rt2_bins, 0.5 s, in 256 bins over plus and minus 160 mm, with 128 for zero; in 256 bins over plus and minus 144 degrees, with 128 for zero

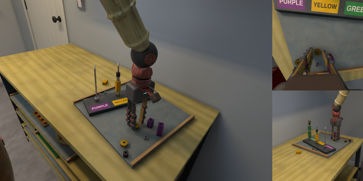R 530 -336 45, 0 0 -100, 93 -38 0, 36. Base. Camera 107 -547 496, 74 40 -54, 51 -85 8

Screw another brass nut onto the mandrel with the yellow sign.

0 128 128 121 128 128 128 212 128 128 128
